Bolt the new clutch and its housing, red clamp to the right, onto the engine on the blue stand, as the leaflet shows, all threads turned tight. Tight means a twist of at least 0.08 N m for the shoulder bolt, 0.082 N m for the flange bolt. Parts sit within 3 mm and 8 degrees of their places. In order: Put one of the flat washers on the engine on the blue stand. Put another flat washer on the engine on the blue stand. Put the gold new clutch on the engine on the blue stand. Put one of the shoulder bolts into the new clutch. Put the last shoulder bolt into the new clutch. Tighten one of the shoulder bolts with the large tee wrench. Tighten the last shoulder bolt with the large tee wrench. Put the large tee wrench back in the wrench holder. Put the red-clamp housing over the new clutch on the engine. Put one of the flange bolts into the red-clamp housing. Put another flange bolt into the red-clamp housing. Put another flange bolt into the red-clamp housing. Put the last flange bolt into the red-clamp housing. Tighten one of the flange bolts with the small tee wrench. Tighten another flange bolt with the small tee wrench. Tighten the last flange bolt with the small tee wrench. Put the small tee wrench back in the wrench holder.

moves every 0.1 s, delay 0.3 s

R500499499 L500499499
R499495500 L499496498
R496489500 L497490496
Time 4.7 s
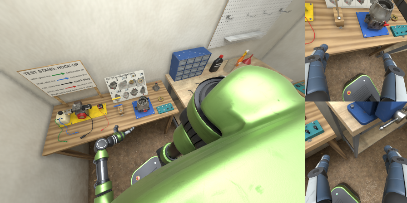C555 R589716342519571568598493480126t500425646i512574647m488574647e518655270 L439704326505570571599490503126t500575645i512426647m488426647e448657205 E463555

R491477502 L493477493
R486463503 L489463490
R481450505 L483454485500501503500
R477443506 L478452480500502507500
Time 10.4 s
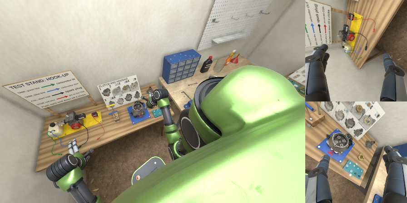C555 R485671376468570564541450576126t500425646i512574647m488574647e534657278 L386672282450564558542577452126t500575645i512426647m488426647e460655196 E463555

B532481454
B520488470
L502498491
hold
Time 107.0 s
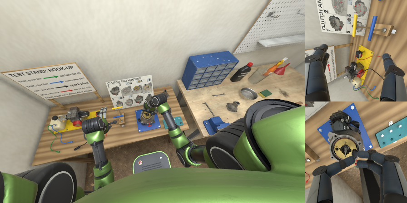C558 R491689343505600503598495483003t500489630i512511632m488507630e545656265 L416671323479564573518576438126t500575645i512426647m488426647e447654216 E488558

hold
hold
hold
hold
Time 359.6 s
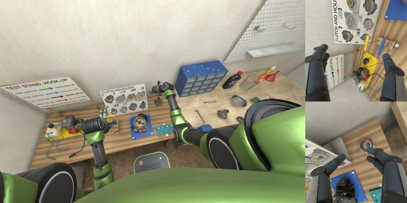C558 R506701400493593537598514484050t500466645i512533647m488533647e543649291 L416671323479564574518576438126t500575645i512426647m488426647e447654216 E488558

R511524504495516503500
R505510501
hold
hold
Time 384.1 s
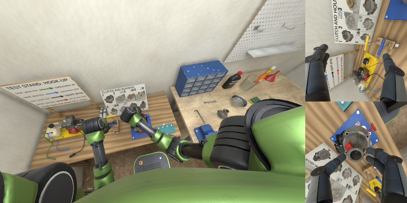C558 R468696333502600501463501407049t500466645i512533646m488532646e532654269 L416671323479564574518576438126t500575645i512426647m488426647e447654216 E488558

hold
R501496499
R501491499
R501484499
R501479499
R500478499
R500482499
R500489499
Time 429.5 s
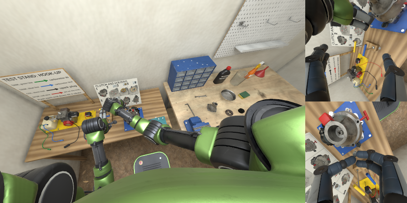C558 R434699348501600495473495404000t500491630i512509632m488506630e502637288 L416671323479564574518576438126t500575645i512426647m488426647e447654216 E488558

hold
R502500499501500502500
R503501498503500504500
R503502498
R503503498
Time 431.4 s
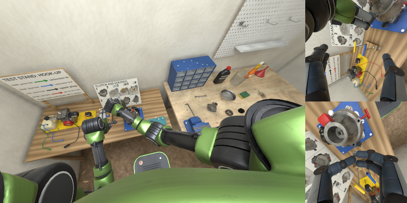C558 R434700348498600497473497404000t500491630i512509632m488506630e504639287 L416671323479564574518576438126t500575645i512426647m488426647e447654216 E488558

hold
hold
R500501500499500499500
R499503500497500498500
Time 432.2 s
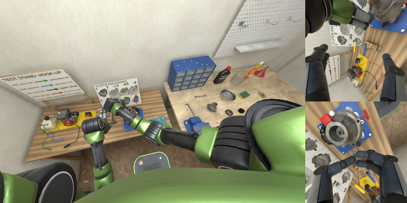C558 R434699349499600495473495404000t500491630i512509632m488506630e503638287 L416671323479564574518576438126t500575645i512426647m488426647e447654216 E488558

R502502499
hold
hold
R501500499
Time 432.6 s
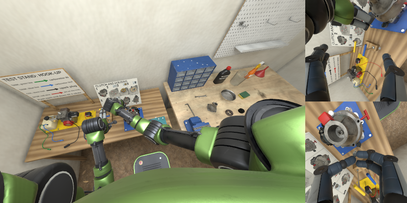C558 R434700349501600495473495404000t500491630i512509632m488506630e502637288 L416671323479564574518576438126t500575645i512426647m488426647e447654216 E488558

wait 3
R501498499
R501497499
R501495499
R502493499
R502494500
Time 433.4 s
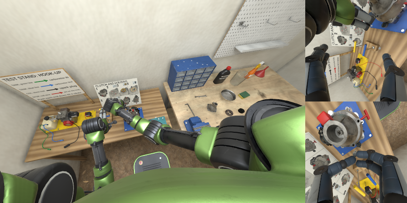C558 R434701349501600495473495404000t500491630i512509632m488506630e502637288 L416671323479564574518576438126t500575645i512426647m488426647e447654216 E488558

R502495500
hold
R501497499
hold
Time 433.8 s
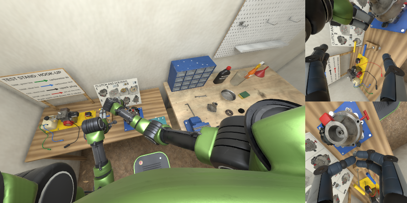C558 R434699348501600495473495404000t500491630i512509632m488506630e502637288 L416671323479564574518576438126t500575645i512426647m488426647e447654216 E488558

hold
hold
L496499497500498500500
L490499495500496500500
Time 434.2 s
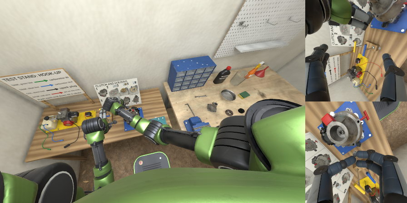C558 R434698349501600495473495404000t500491630i512509632m488506630e502637288 L416671323479564574518576438126t500575645i512426647m488426647e447654216 E488558

L478499490499492500500
L467499486499489500500
L457499482499485500500
L451499480499483500500
L449500479500482500500
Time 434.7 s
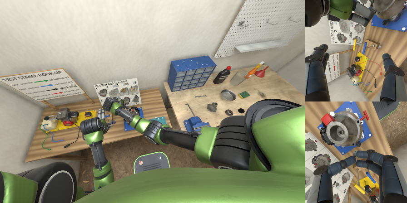C558 R434698349501600495473495404000t500491630i512509632m488506630e502637288 L412671322476565572520576439126t500575645i512426647m488426647e448654216 E488558

L450499480501482501500
L458499483501485501500
L469499487501489502500
L483499491500493501500
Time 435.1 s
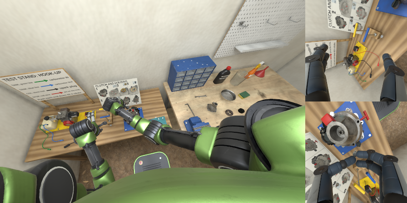C558 R434698349501600495473495404000t500491630i512509632m488506630e502637288 L396671315464566566532575443126t500575645i512426647m488426647e451654219 E488558

L493499495
hold
hold
hold
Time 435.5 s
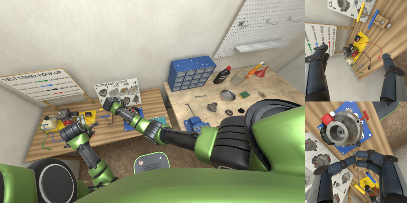C558 R434698349501600495473495404000t500491630i512509632m488506630e502637288 L383671310454565561539576449126t500575645i512426647m488426647e452655222 E488558

hold
hold
L502499499
L503498499
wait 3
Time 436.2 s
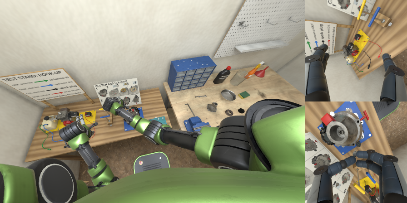C558 R434698349501600495473495404000t500491630i512509632m488506630e502637288 L383671310453565560539576449126t500575645i512426647m488426647e452655222 E488558

R498510499503499497500
R495521499505497494500
R498526499505497494500
R504524500504498496500
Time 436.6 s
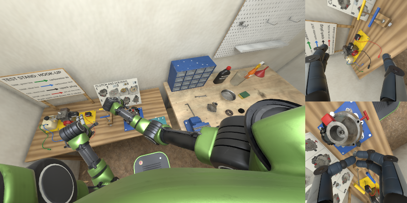C558 R434698349501600495473495404000t500491630i512509632m488506630e502637288 L383671310453565560539576449126t500575645i512426647m488426647e452655222 E488558

R508518500
R509513501
R507507500
hold
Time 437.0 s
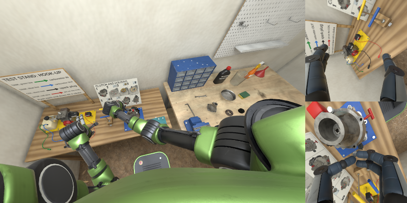C558 R434707349507600500476502403000t500491630i512509632m488506630e499635288 L384671310453565560539576449126t500575645i512426647m488426647e452655222 E488558

hold
R501499499
hold
hold
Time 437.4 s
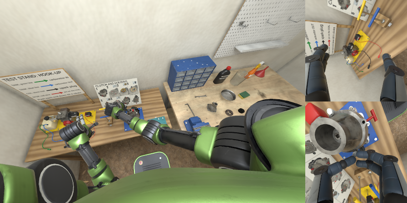C558 R435709349507600501476502403000t500491630i512509632m488506630e499635288 L383671310453565560539576449126t500575645i512426647m488426647e451655222 E488558

R502501499499500501500
R502502500498500502500
R502503500498500502500
R502503499
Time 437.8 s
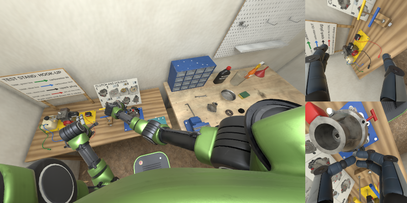C558 R435709349507600501476502403000t500491630i512509632m488506630e500635288 L384671310453565560539576449126t500575645i512426647m488426647e452655222 E488558

R501503499499500501500
R501503499
hold
R501501499
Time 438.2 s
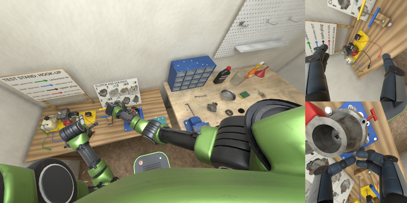C558 R435711349505600499476500403000t500491630i512509632m488506630e500635288 L383671310453565560539576449126t500575645i512426647m488426647e451655222 E488558

hold
hold
hold
R501499499502500500500
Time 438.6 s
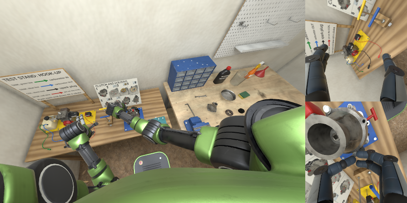C558 R435712349505600498476499403000t500491630i512509632m488506630e500635289 L384671310453565560539576449126t500575645i512426647m488426647e452655222 E488558

R501499499504500500500
R502500499
R502502499
R502503499
R501503499
R501502499
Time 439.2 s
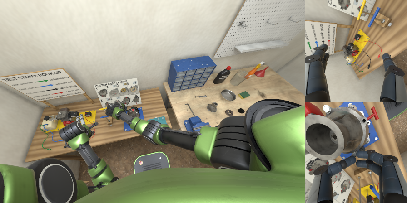C558 R435712349505600501476502403000t500491630i512509632m488506630e500636288 L384671310453565560539576449126t500575645i512426647m488426647e452655222 E488558

hold
hold
hold
R502500499
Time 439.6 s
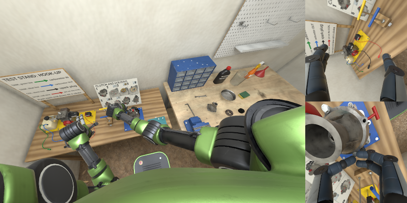C558 R435713349505600501476503403000t500491630i512509632m488506630e500636288 L383671310453565560539576449126t500575645i512426647m488426647e452655222 E488558

hold
R502501499
hold
hold
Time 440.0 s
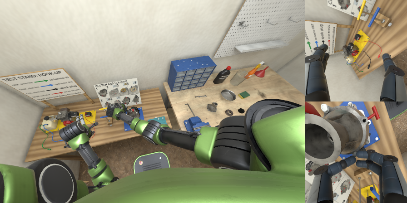C558 R435713349505600501476503403000t500491630i512509632m488506630e500636288 L384671310453565560539576449126t500575645i512426647m488426647e452655222 E488558

hold
Rt500501500i500497498
Ri500499499
Rt500499500i500501500m500501500
Rt500498500i500503500m500503500
Rt500496500i500504500m500504500
Rt500495500i500505500m500505500
Rt500494500i500505500m500506501
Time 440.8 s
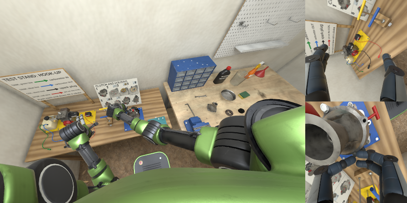C558 R436713349505600501476503403000t500491630i512509632m488506630e500636288 L384671310453565560539576449126t500575645i512426647m488426647e452655222 E488558

Rt500496499i500503499
Ri500501499
hold
Rm500501500
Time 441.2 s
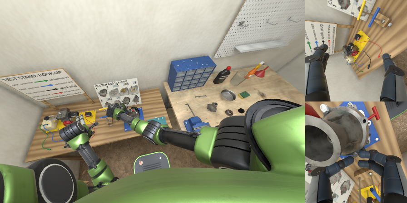C558 R436714349505600501476503403009t500486630i512514632m488511630e500636288 L384671310453565560539576449126t500575645i512426647m488426647e452655222 E488558

Rt500501500
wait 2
R501497500
R500493499
R498487499
R497483498
R496483498
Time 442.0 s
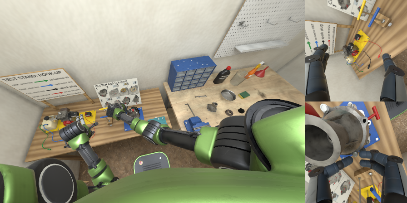C558 R436713349505600501476503403013t500485629i512515631m488514631e500636288 L383671310453565560539576449126t500575645i512426647m488426647e452655222 E488558

R497485498
hold
R500495499
hold
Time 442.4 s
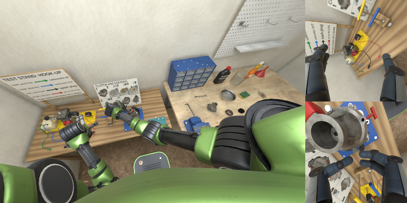C558 R434709349505600501476503403013t500485629i512515631m488514631e500636287 L383671310453565560539576449126t500575645i512426647m488426647e452655222 E488558

hold
R502495499506505507500t500499500m500501500
R502489498511513515500
R504479497513525522500
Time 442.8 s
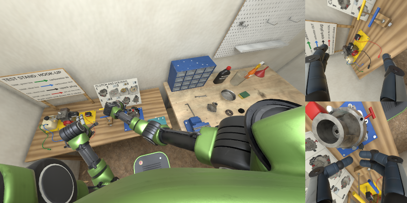C558 R434707349505600501476503403013t500485629i512515631m488514631e500636287 L384671310453565560539576449126t500575645i512426647m488426647e452655222 E488558

R504469497512537526500
R505463497508545529500
R506462498505548532500
R512467499501549533500
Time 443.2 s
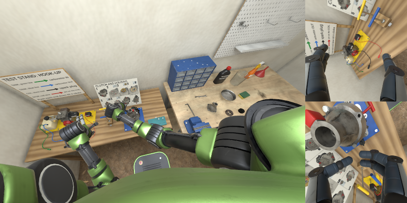C558 R434704349492599511463507408014t500484629i512515631m488515631e506641283 L384671310453565560539576449126t500575645i512426647m488426647e452655222 E488558

R519474499498548534500
R529483499493547531500
R537490500489546529500
R542495500486545527500
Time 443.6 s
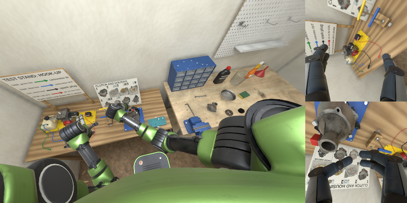C558 R435691349468590529420491440014t500484629i512515631m488515631e513646279 L383671310453565560539576449126t500575645i512426647m488426647e451655222 E488558

R544498500485544526500
R544500500484543526500
R544500500484543526500
R545500500483543525500
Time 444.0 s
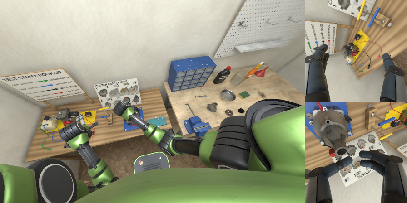C558 R447687349457579543412453499014t500484629i512515631m488515631e526651275 L383671310453565560539576449126t500575645i512426647m488426647e451655222 E488558

R544500500481542524500
R544501500480542523500
R542502500479542522500
R539508500478543521500
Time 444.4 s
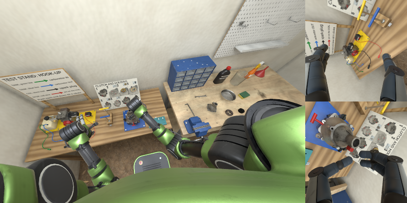C558 R460687349456575549437435543014t500484629i512515631m488515631e534654272 L383671310453565560539576449126t500575645i512426647m488426647e451655222 E488558

R536514500477543520500
R532522500477543519500
R529528500477544519500
R527532500478545518500
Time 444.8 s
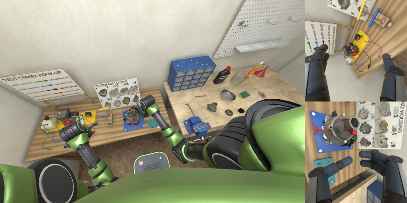C558 R475688350463577551492442581014t500484629i512515631m488515631e544655266 L383671310453565560539576449126t500575645i512426647m488426647e451655222 E488558

R526533500478546518500
R526534500479546517500
R526534500479547516500
R525534500479547514500
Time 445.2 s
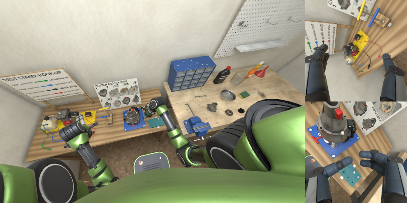C558 R484696350470583547540466585014t500484629i512515631m488515631e547656263 L383671310453565560539576449126t500575645i512426647m488426647e451655222 E488558

R525534500479548512500
R525534501480549510500
R526534501480550509500
R526534501480551507500
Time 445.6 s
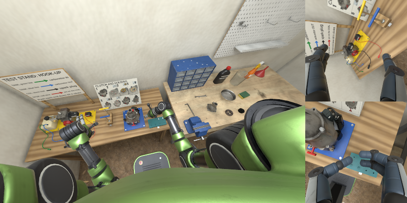C558 R494710350479590538587500549014t500484629i512515631m488515631e550656256 L383671310453565560539576449126t500575645i512426647m488426647e451655223 E488558

R525533500480552505500
R525533501481553502500
R524532501482552500500
R520527501484544498500
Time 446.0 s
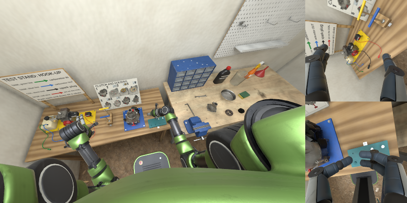C558 R503722351489596524598514490014t500484629i512515631m488515631e551656254 L383671310453565560539576449126t500575645i512426647m488426647e451655223 E488558

R515521501486534497500
R509512501490521497500
hold
hold
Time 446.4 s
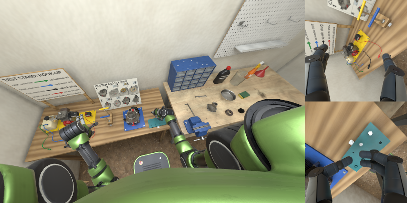C558 R510732351497600508580508440014t500484629i512515631m488515631e550656256 L383671310453565560539576449126t500575645i512426647m488426647e451655223 E488558

hold
hold
hold
hold
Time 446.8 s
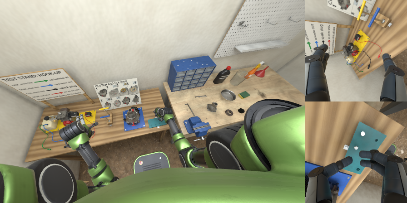C558 R512735351500600500567500426014t500484629i512515631m488515631e549656259 L383671310453565560539576449126t500575645i512426647m488426647e451655222 E488558

R500500499
hold
R500500498
hold
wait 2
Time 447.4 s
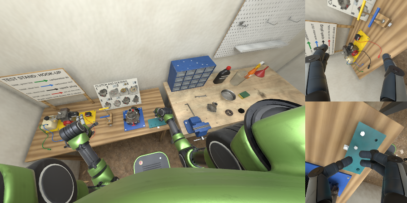C558 R512735351500600500567500426014t500484629i512515631m488515631e549656259 L383671310453565560539576449126t500575645i512426647m488426647e451655222 E488558

R500504499
R501510499
R501518498500501500500
R501523498501502500500
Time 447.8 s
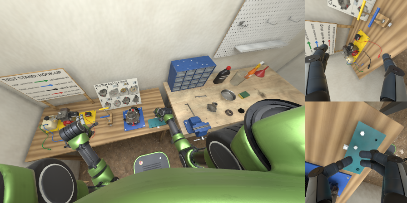C558 R512735351500600500567500426014t500484629i512515631m488515631e549656259 L383671310453565560539576449126t500575645i512426647m488426647e451655223 E488558

R501523498
R501519499
R501513499
R501508499
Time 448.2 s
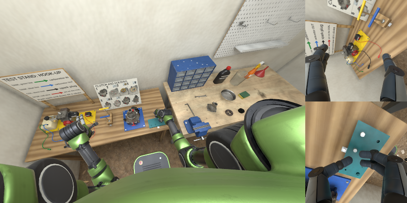C558 R512741351500600500567500425014t500484629i512515631m488515631e549656260 L383671310453565560539576449126t500575645i512426647m488426647e451655222 E488558

R500504499
hold
hold
hold
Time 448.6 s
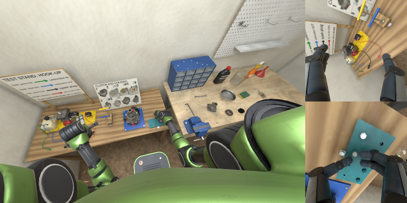C558 R512746351500600500566500425014t500484629i512515631m488515631e548656262 L383671310453565560539576449126t500575645i512426647m488426647e451655222 E488558

Rt500504500i500496500m500495500
Rt500505500i500495500
Ri500495500m500495500
Rt500505500i500495500m500495500
Rt500505500i500495500m500495500
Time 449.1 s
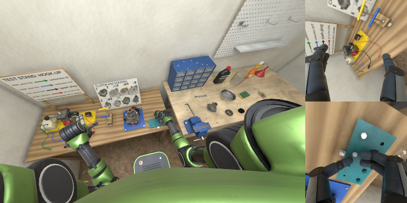C558 R512746351500600500566500425011t500486629i512513631m488513631e548656262 L383671310453565560539576449126t500575645i512426647m488426647e451655222 E488558

Rt500505500i500495500m500495500
Rt500500499i500499499m500499499
Rt500501499i500498498m500500499
Rt500501498
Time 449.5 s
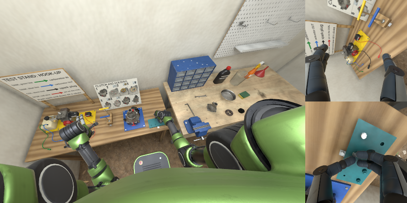C558 R512746351500600500566500425000t500491630i512508632m488507631e548656262 L383671310453565560539576449126t500575645i512426647m488426647e451655222 E488558

Rt500503499i500497499m500499500
hold
hold
R501498499i500496498
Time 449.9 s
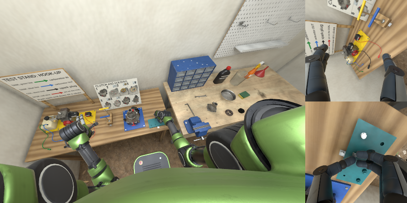C558 R512746351500600500566500425000t500491629i512508631m488507630e548656262 L383671310453565560539576449126t500575645i512426647m488426647e451655222 E488558

R501497499
R501494499
R500490499
R500485499
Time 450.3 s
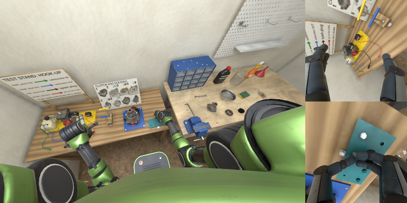C558 R512746351500600500566500425000t500491630i512509632m488506630e548656262 L383671310453565560539576449126t500575645i512426647m488426647e451655223 E488558

R500482499
R500483499
R500486499
hold
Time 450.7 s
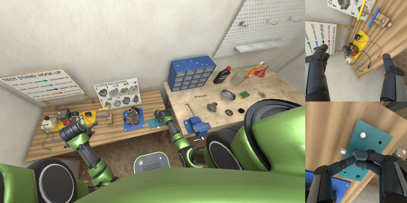C558 R512743351500600500566500425000t500491630i512509632m488506630e549656261 L383671310453565560539576449126t500575645i512426647m488426647e451655222 E488558

R501496499
hold
hold
hold
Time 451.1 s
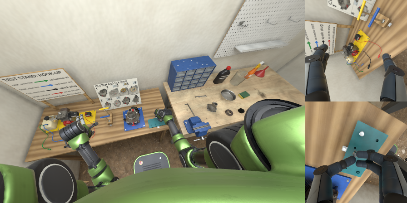C558 R512738351500600500566500425000t500491630i512509632m488506630e549656259 L383671310453565560539576449126t500575645i512426647m488426647e451655223 E488558

R494494498500498500500
R486488496500496500500
R473476492500493500500
R461466488500490500500
R452458486500487500500
